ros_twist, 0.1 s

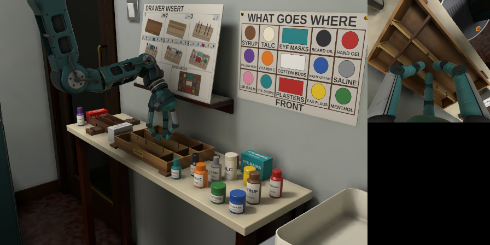R 418 4 896, 0 -4 -100, -46 89 -3, 21, tips 0 -19 153, 16 9 153, -16 9 153. Base. Camera -54 -1131 1335, 41 86 -31, 90 -44 -1

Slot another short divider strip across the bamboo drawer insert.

twist: {linear: {x: -0.073, y: 0.184, z: 0.005}, angular: {x: 0.06, y: -0.02, z: 0.69}}
gripper: {position: 0.021}
thumb: {thumb_x: 0.000, thumb_y: 0.000, thumb_z: 0.000}
index: {index_x: 0.000, index_y: 0.000, index_z: 0.000}
middle: {middle_x: 0.000, middle_y: 0.000, middle_z: 0.000}
cmd_vel: {linear: {x: 0.000, y: 0.000}, angular: {z: 0.00}}
